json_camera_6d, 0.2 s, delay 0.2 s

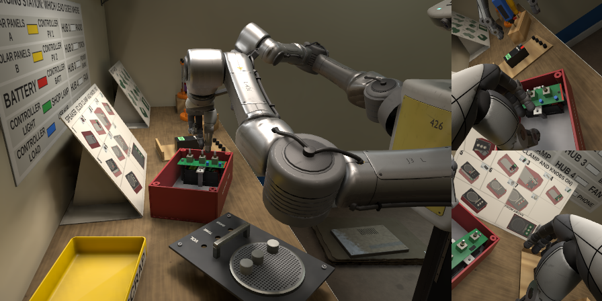R -27 -141 1021, -2 95 32, -100 -1 -4, 86, tips 10 0 134, 25 102 136, 7 102 135, -11 103 131. L -50 -15 841, 3 94 33, 24 31 -92, 27, tips 15 -29 134, 25 -72 136, 7 -72 135, -11 -44 72. Base. Camera 1271, 2 -93 -36
{"right": {"position": [-0.027, -0.141, 1.021], "rotation": [0.033, 0.317, -0.948, -0.999, -0.006, -0.037], "gripper": 0.086, "thumb": [0.010, 0.000, 0.134], "index": [0.025, 0.102, 0.136], "middle": [0.007, 0.102, 0.135], "ring": [-0.011, 0.103, 0.131]}, "left": {"position": [-0.050, -0.015, 0.841], "rotation": [0.970, -0.109, 0.216, 0.240, 0.314, -0.919], "gripper": 0.027, "thumb": [0.015, -0.029, 0.134], "index": [0.025, -0.072, 0.136], "middle": [0.007, -0.072, 0.135], "ring": [-0.011, -0.044, 0.072]}, "base": [0.000, 0.000, 0.000]}

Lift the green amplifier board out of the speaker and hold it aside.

{"right": {"position": [-0.024, -0.172, 1.079], "rotation": [0.015, 0.359, -0.933, -1.000, -0.010, -0.020], "gripper": 0.103, "thumb": [0.009, -0.009, 0.133], "index": [0.025, 0.111, 0.136], "middle": [0.007, 0.112, 0.136], "ring": [-0.011, 0.113, 0.131]}, "left": {"position": [-0.069, -0.036, 0.921], "rotation": [0.997, -0.009, 0.074, 0.072, 0.360, -0.930], "gripper": 0.026, "thumb": [0.015, -0.029, 0.135], "index": [0.025, -0.070, 0.135], "middle": [0.007, -0.072, 0.135], "ring": [-0.011, -0.044, 0.071]}, "base": [0.000, 0.000, 0.000]}
